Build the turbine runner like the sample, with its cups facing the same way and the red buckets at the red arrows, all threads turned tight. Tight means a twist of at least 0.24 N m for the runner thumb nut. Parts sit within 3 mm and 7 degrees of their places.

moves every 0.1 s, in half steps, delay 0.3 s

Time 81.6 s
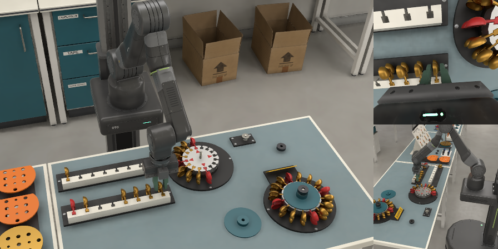C541 R487826546500600501595500530020e477695603

hold
hold
hold
hold
hold
R499498502500500500479
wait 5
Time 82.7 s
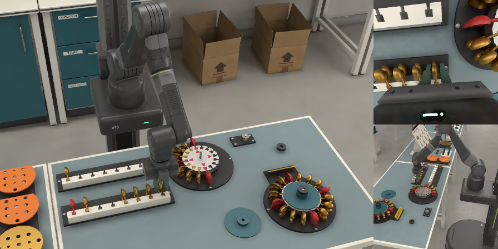C541 R487827546500600500595500530020e478696603

hold
hold
R499486502
R499468502
R499438502
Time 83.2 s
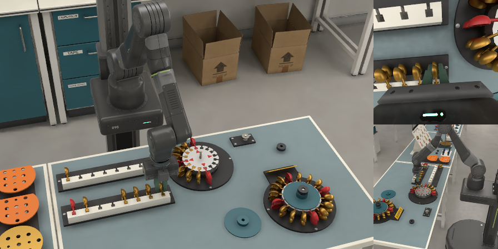C541 R487827546500600500595500530014e478696603

R500418504
R507424514
R518446528500504500500
R535472557500508500500
